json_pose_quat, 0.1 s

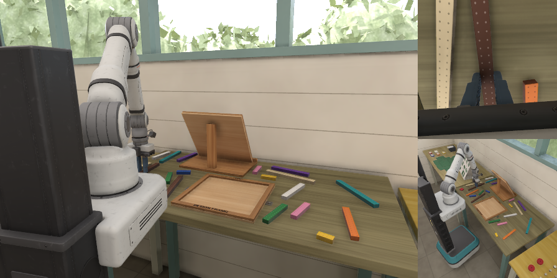R 523 149 21, 0 0 -100, -14 -99 0, 19. Base. Camera -539 -412 440, 94 23 -24, 23 -97 -2
{"arm": {"position": [0.523, 0.149, 0.021], "rotation": [0.002, -0.997, 0.071, -0.001], "gripper": 0.019}, "base": [0.000, 0.000, 0.000]}

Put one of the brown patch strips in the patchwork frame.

{"arm": {"position": [0.523, 0.149, 0.032], "rotation": [0.003, -0.997, 0.071, -0.002], "gripper": 0.000}}
